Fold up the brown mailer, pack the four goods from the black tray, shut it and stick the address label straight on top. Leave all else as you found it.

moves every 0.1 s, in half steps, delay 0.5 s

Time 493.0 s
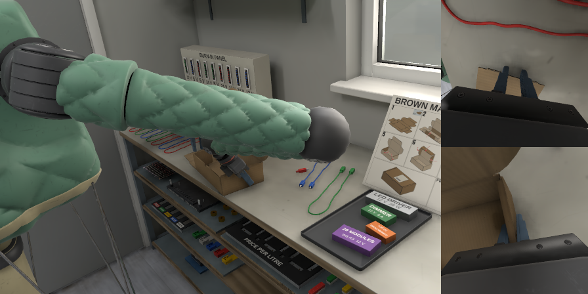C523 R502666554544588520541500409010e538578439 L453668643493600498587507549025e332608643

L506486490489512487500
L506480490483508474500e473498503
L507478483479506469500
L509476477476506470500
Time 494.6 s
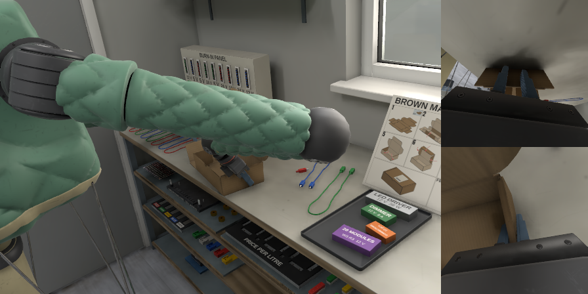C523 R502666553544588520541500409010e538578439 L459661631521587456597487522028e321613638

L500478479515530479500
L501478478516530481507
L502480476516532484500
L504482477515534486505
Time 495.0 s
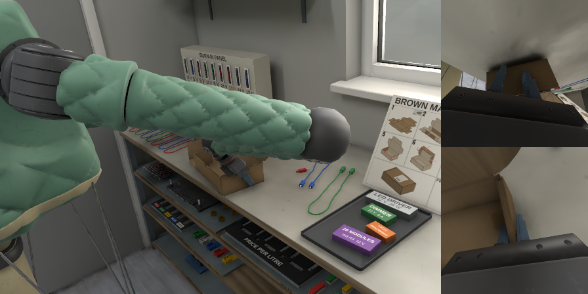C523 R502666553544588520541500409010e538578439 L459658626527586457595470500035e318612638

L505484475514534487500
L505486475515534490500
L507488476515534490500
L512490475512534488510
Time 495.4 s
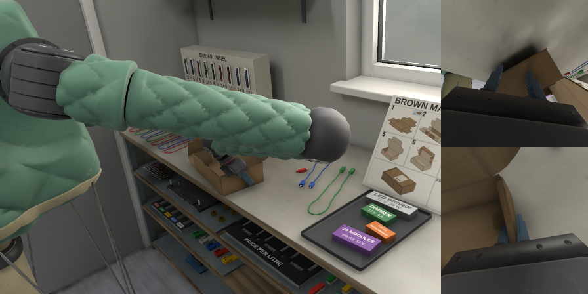C523 R502666554544588520541500409010e538578439 L459654623531586460588458477049e316611639

L521492468509532484500
L528494463508530482504
L539498458510526478500
L549500452514522476489
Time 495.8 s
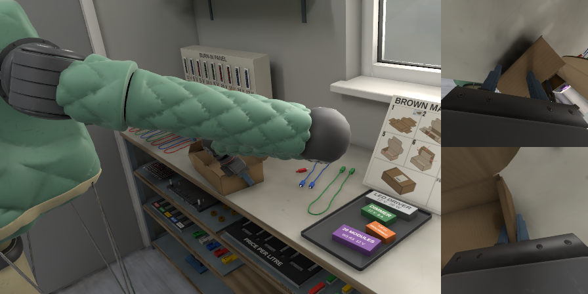C523 R502666554544588520541500409010e538578439 L460651619529588462575455452054e319610640

L551498449519518476500e539520488
L548496449523514481494
L534502466530504488500
L517510491534496494496
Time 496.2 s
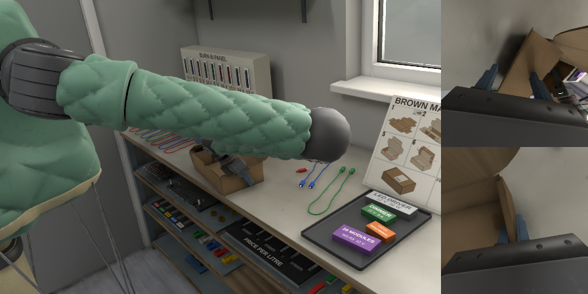C523 R502666554544588520541500409010e538578439 L466650612531587462555451433067e323612639

L510522499535494495500
L511534502537494496495
L510542503537494496500
L510548503535494495497
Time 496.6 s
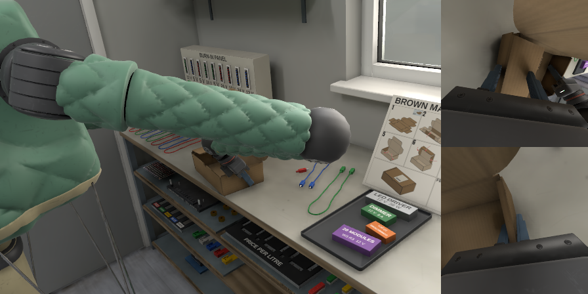C523 R502666554544588520541500409010e538578439 L476650602540587470539455420054e330615637

L506550506535496495500
L504550505533498496497
L500534504520500498500
L497516505507500500484
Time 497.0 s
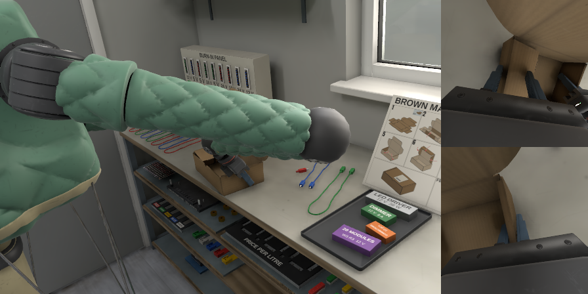C523 R502666553544588520541500409010e537578439 L477654603543590498542478412047e333617636

L495502509
L496500507499500497490
L494498510500498500490
L493496512501498498490
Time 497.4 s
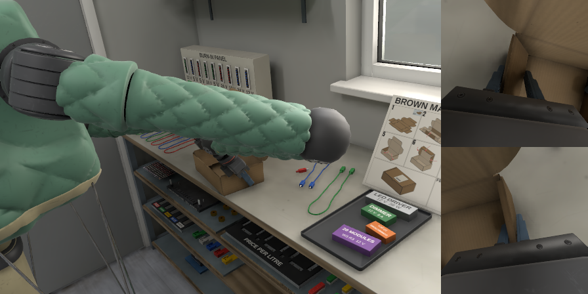C523 R502666553544588520541500409010e538578439 L479664604545587521543499410043e334621632

L495496509501500498490
L496496507500500500490
hold
L498496503502498501491
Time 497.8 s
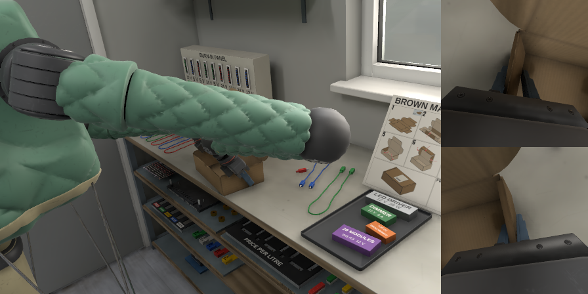C523 R502666553544588520541500409010e537578439 L478664606545587522543500410026e333621633

L498496503503498499491
L498498499500500500493
L498498499500500500494
L499496497502498501494
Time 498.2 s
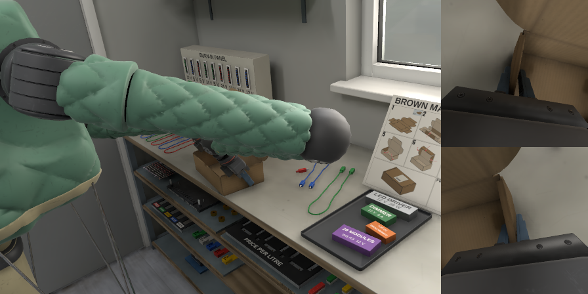C523 R502666553544588520541500409010e537578439 L478664607545587521543500409017e332620633

L499496497503498499495
L499496497501500498495
hold
hold
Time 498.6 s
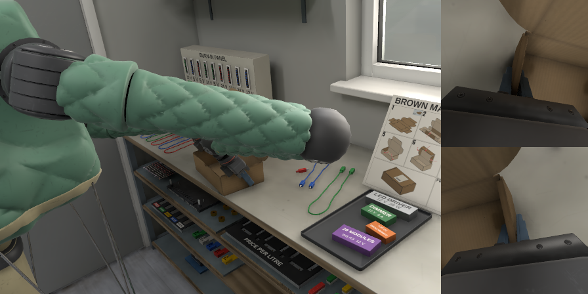C523 R502666553544588520541500409010e538578439 L477664608545587521543500410011e332620633

hold
L500498496500498500500
hold
hold
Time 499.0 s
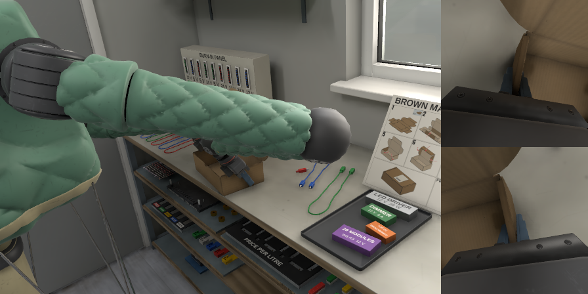C523 R502666553544588520541500409010e538578439 L477664608545587521543500410009e332620633

hold
L500496496
hold
hold
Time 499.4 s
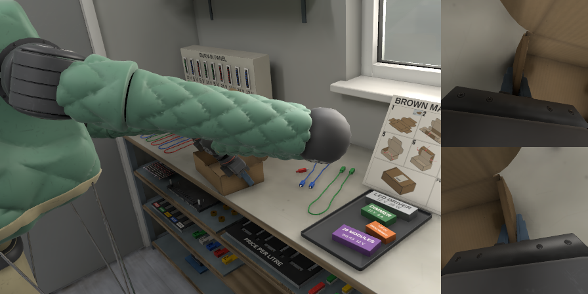C523 R502666553544588520541500409010e538578439 L477664608545587522543500410009e332620633

L500504496
L500516496
L500524496
L500536496e507508492
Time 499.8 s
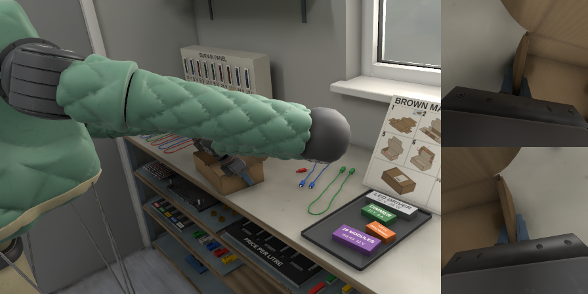C523 R502666553544588520541500409010e538578439 L477664608545587522543500410009e332620633

L500542496500500500509
L499544497
L500546496
L500546496500498500500
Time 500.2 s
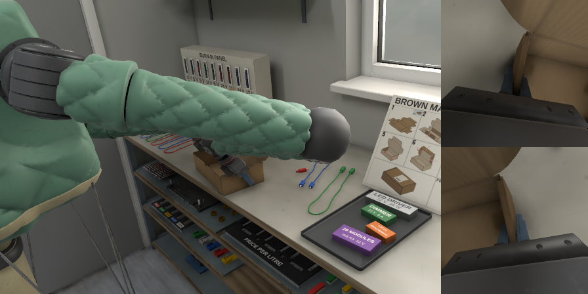C523 R502666553544588520541500409010e537578439 L477664608545586522543500410009e332620633

L502542497
hold
R500508500
R501504505501496494500
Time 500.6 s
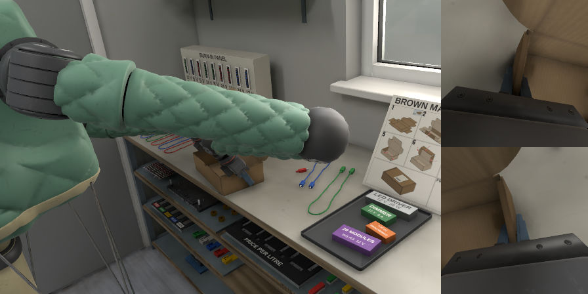C523 R502666553544588520541500409010e537578440 L477666608545587521542500409009e333620633

R502504508 L505528499
L504510498
R500504507502498497500 L505502499
L504502498
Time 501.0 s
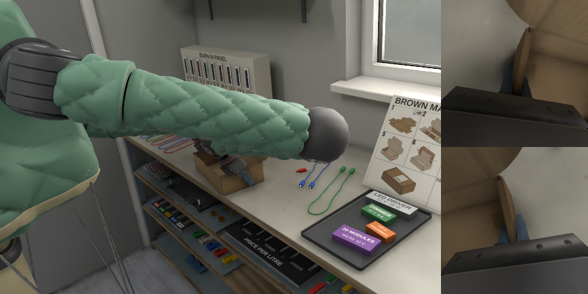C523 R502666553544588520541500409010e537578440 L477667608542588520543500410010e333620633

L504502498
L502504497
hold
hold
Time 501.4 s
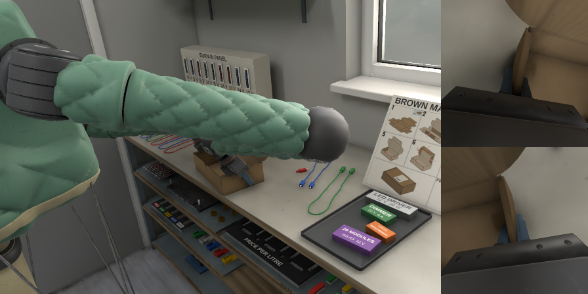C523 R502666554544587520542499409010e538578440 L477666608543588521543500410010e333620633

R500502504 L502502497
R502500508 L504500498
R518498517 L519500507
R532500525 L535500516
R539500528 L543500521
R538500527 L541502517502500497510
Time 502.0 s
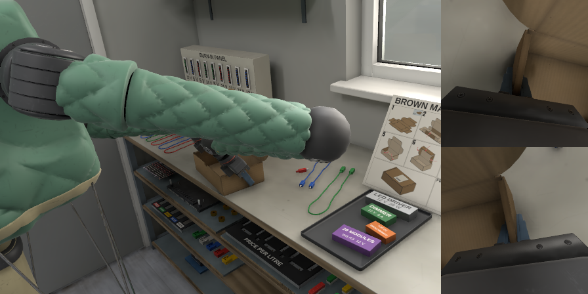C523 R502666554544587520542499409010e538578440 L477666608544587521543500410010e332620633

R524500519 L527510509502500497503
L512518500
L503526495
R500502504 L502532497
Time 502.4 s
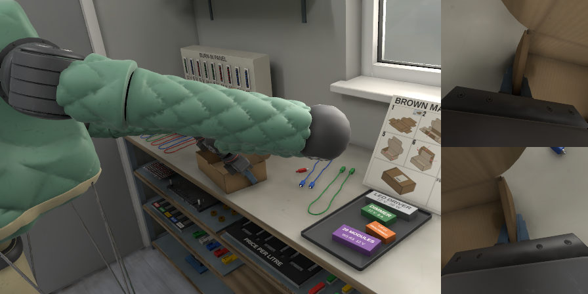C523 R507666557544587520543499410010e538576441 L482666611544587522543500410010e337620633

L502536497
L504538498e505512491
L504540498
R501502503502500497520 L504542498503498495500
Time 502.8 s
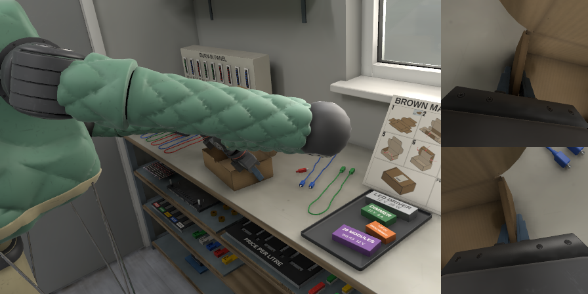C523 R511666560544587520543499410010e538576442 L486666614545587521543500410013e339620633

hold
hold
hold
L507538500505498491517
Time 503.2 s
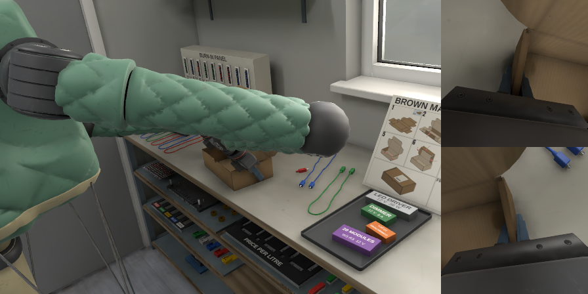C523 R511666560544587521543500410009e538576442 L486666614543588520542500409013e340619634

R500504500
L507538500
hold
hold
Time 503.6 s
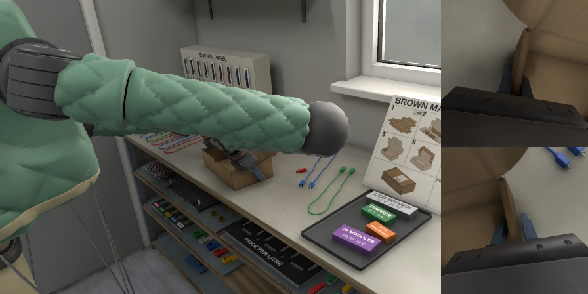C523 R511666560545587521543500410029e538576442 L485667613542589519542500409013e341619634

hold
L507534500
R501502498 L507514500
R501500498 L507496500
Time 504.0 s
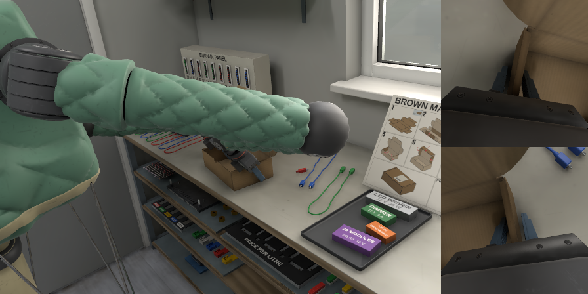C523 R511666560545587522543500410029e538576442 L485667613542589519542499409030e341619634

L507492500
R501498498
R501500498501502498500 L499498497
R499500497
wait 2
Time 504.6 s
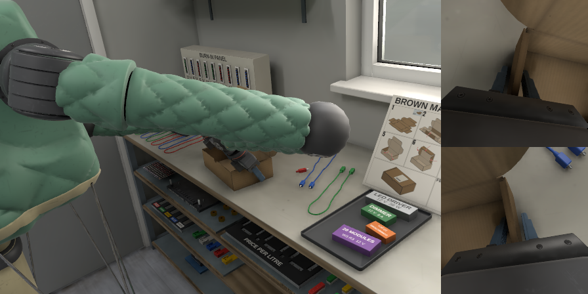C523 R511666560545587521543500410029e538576442 L486666613543588520542499409030e340620634

R499510497500500500483
R499520497
R499526497
R499532497
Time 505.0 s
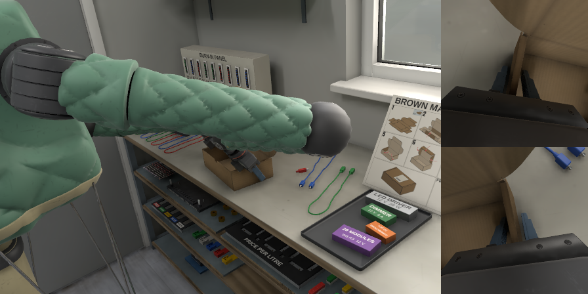C523 R512666560545587521543500410029e538576442 L487665613545587521543500410030e340620634

R501536498
R501538498
R503538499
R503538499
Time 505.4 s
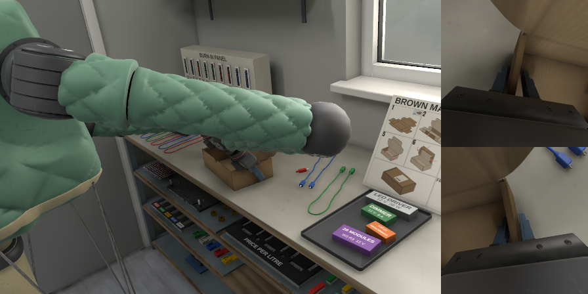C523 R511666560544587521543500410014e538576442 L486665613545587522543500410030e339620633

R503538499
R504538500506502490516 L498492499499500502500
L487452495491500520500
R503530499505500491500 L472406493482500538500
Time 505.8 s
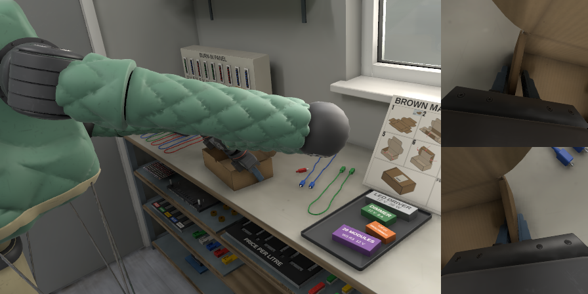C523 R511667560542588520543500410014e538576442 L486665613545587522543500410030e340620633

R499492497501500498500 L462386506478500545500
R494446494497502505500e512468500 L451400525479500543520e538442538
R481402489490502522500 L442416559484500535500e506440541
R468384475482504538540 L434436586489500523500
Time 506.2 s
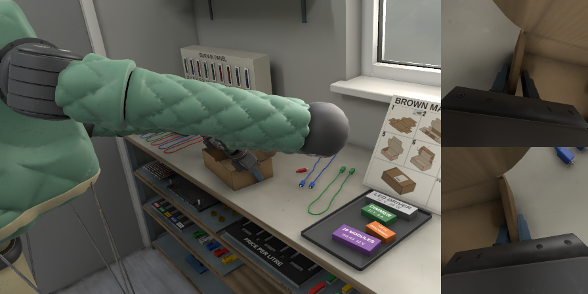C523 R511667560541589520543500410014e538576442 L485665613543588521543500410030e342618634

R473406443481512544540 L432446597492500518500
R490436413484524544521 L439454592493500517500
R524466399490534533500 L467470557
R555490398495540520500 L489492519
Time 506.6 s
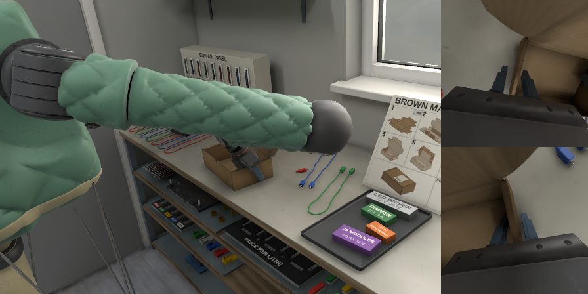C523 R510661560535592517543500410030e540569441 L477644617514599507543500410032e347607643

R575502403497542510500
R581504408498542503500
R577504411500540500500e484484412
R571506407500538500500 L498498499
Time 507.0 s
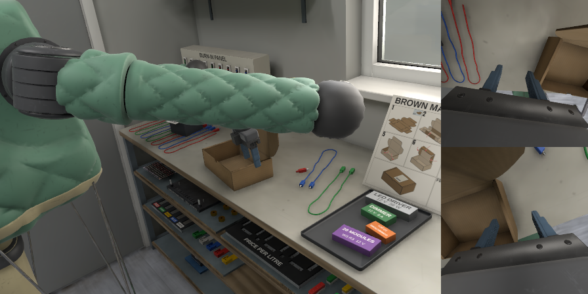C523 R507643547506600502531500405072e542561425 L464634637501600501543500410050e339598649

R566506402500540500500
R563508396500540500500
R561506399501540498500 L498498499499500502500
R560506401498540499500
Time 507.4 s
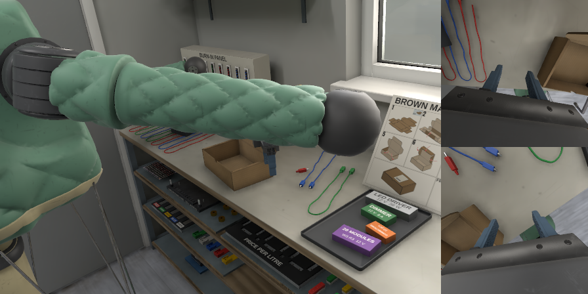C523 R523644527500600500501500400072e539558402 L464634637500600501543500410050e339598649

R562508397498540499500e470482432 L500500500500500500500
R560508401500538500500e472476437 L497500501
R558506400500538500500
R559504398500540500500
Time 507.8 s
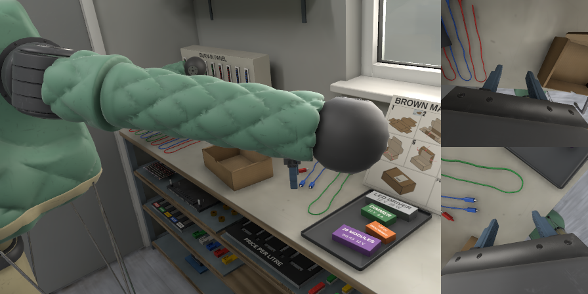C523 R538645505500600500472500404072e532555381 L464634637500600501543500410050e339597649

R559506398498540499500
R557506406500538500500
R532502445500522500500
R512498479
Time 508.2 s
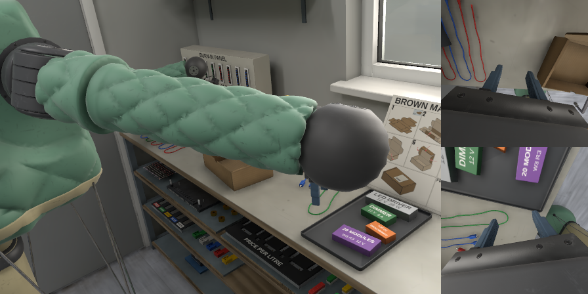C523 R551648484500600500445500417072e525550365 L464634637500600500543500410050e339598649

hold
hold
hold
hold
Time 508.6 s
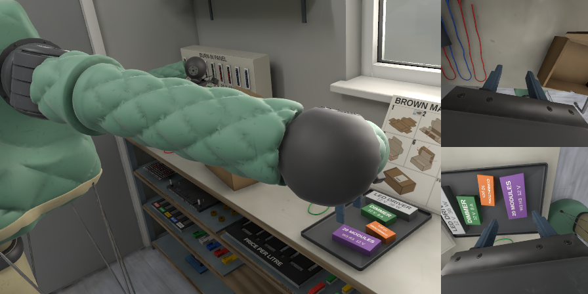C523 R564649463499600500424500435072e518547354 L464634637500600500543500410050e339598649

hold
hold
L496498502
L495498504
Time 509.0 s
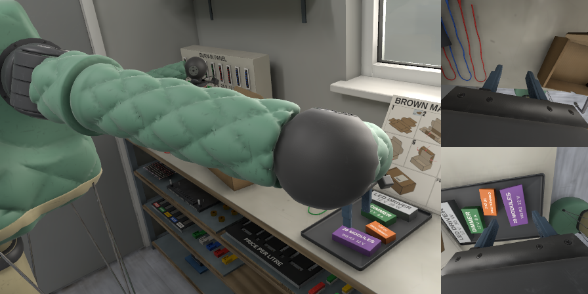C523 R565649462500600500423500436072e518547354 L464634637500600500543500410050e339598649

hold
hold
hold
R495534497
R494568494501500498500
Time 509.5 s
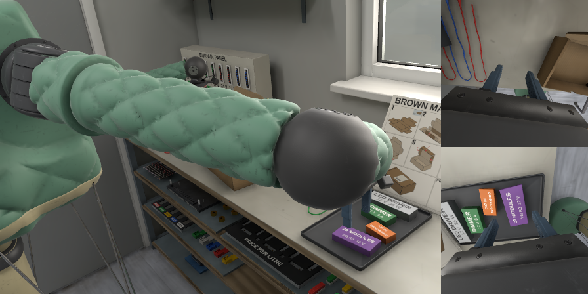C523 R565649462500600500423500436072e518547354 L464634638500600500543500410050e339598649

R496574495
R498556499
R497530501e513512521
R496506500
hold
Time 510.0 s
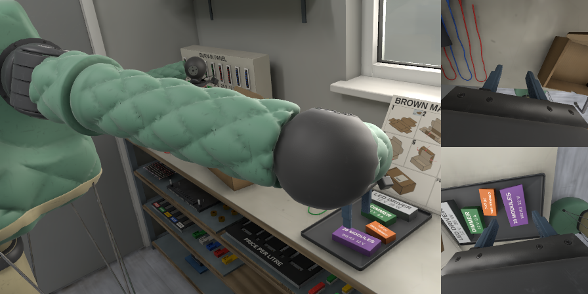C523 R564655462500600500423500436072e519549356 L464634638500600500543500410050e339598649

R497496501498500499480
hold
hold
R498496499
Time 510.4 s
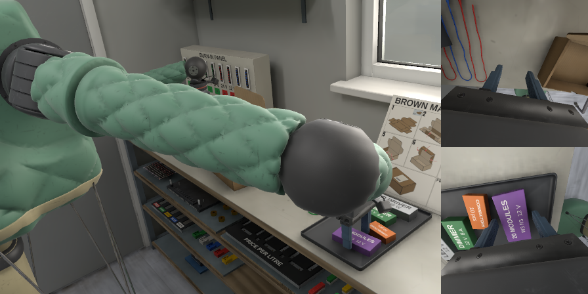C523 R564665462500600500423500436072e520551358 L464634638500600500543500410050e339597649

hold
R498496499500500500496
R497496501
hold
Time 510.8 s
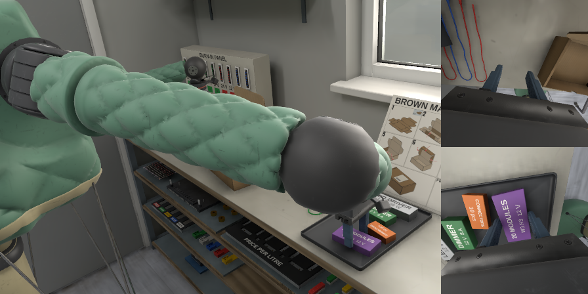C523 R564665462501600500423500436054e520551358 L464634638500600500543500410050e339597649

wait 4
R498494499
hold
hold
hold
R491448511500496500500
R481404524500492500500
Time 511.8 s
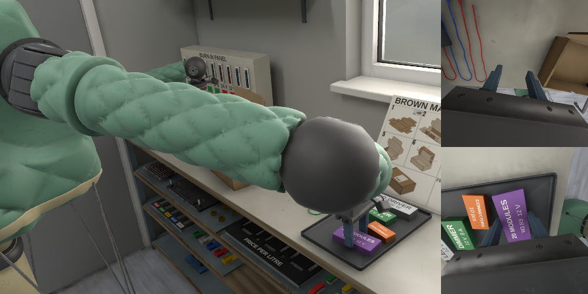C523 R564665462500600500423500436054e520551358 L464634638500600500543500410050e339597649

R465400549500482500500
R452420574500474500500
R442454591500472500500e537512559
R439480601500472500500e544520575
R438494603500472500500e546528584
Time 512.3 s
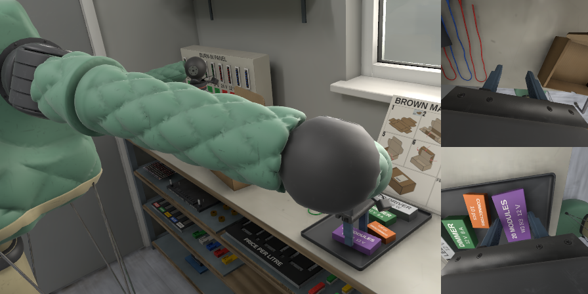C523 R564658463501600500425500434054e519548356 L464634638500600500543500410050e339597649

R434496605500472500500e545528589
R432494604500472500500e544526595
R433492602500472500500
R432492604500472500500
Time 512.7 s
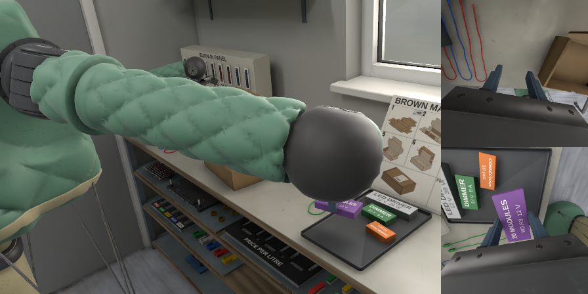C523 R553645479501600500438500422054e525549365 L464634638500600500543500410050e339598649

R432494604500472500500
R430494600502472501500
R424492595502472501500e524522609
R417492591500472500500e522516613
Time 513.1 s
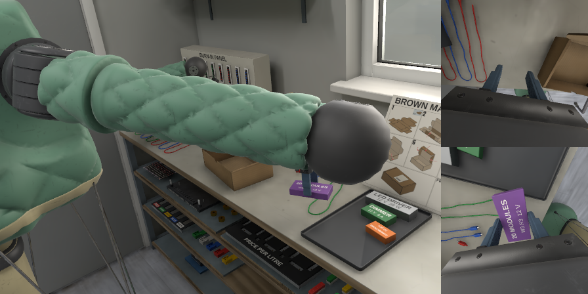C523 R540644502501600500456500410054e533555383 L464634638500600500543500410050e339598649

R415490587501472498500
R418492589500472500500
R426492596500472500500
R439494605500472500500
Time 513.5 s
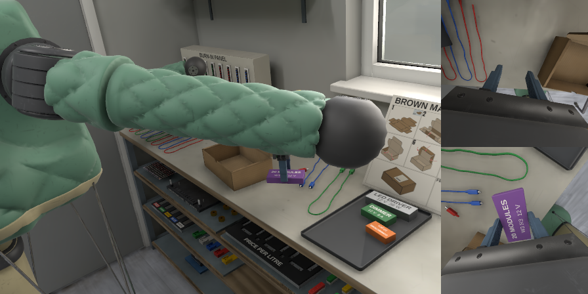C523 R525644524500600500476500403054e539560404 L464634638500600500543500410050e339598649

R453498609500472500500
R455498613502470501500
R458496612503472499500e484504630
R458494612501472498500e479500631
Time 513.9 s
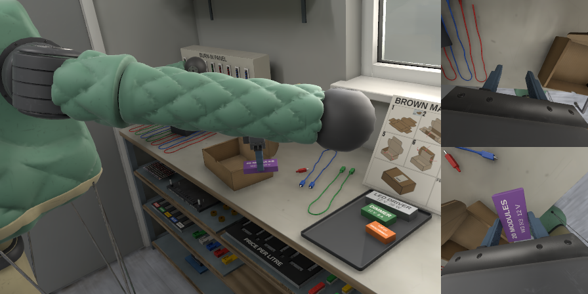C523 R508642544500600500497500400054e542563428 L464634638500600500543500410050e339597649

R458494608500472500500
R457496609502472501500
R461496602503474499500
R475496562503484499500
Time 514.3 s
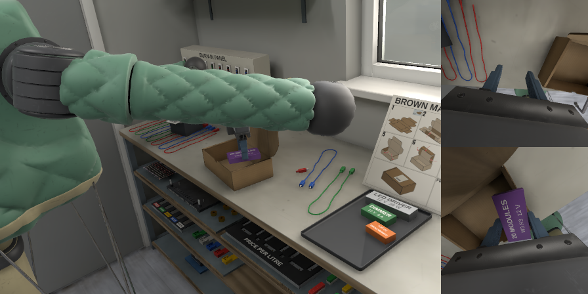C523 R497643568500600500518500402054e540565455 L464634638500600500543500410050e339597649

R492496518
R502496497
hold
hold
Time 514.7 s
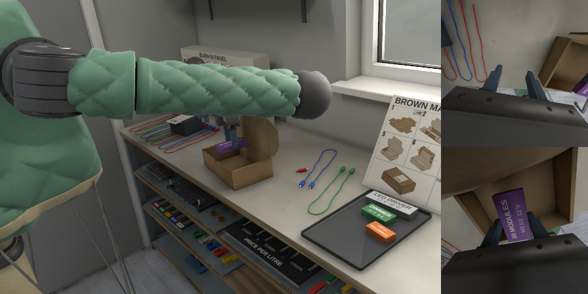C523 R488643592500600500538500408054e534566480 L464634638500600500543500410050e339597649

hold
R498496499498500499500
hold
R500516496
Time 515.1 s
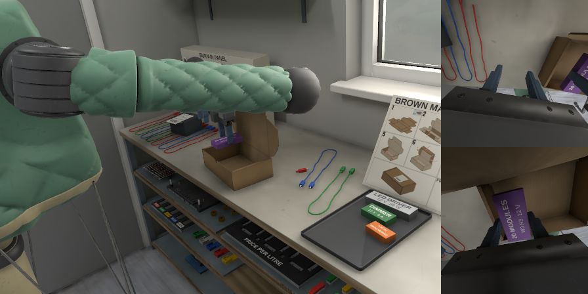C523 R486643598500600501543500410054e533566482 L464634638500600500543500410050e339597649

R501552491499500502500
R501576491
R499582495
R499570497
